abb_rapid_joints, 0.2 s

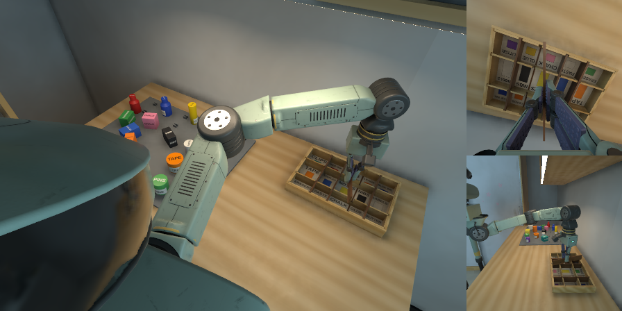R joints -9 102 81 78 80 101 104, 724 -303 96, 0 0 -100, -8 100 0, 3. Torso joints 567. Base. Camera 143 -173 677, 65 25 -71, 35 -94 0
MoveAbsJ [-8.8,101.9,80.8,78.2,80.1,101.3,104.3], vmax, fine, tool0;
g_MoveTo 3.3;
Set_torso [567.3];
Set_base [0.0,0.0,0.0];

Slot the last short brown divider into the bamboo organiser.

MoveAbsJ [-6.3,101.6,80.8,76.2,80.7,101.3,112.8], vmax, fine, tool0;
g_MoveTo 0.0;
Set_base [-0.2,0.0,0.0];
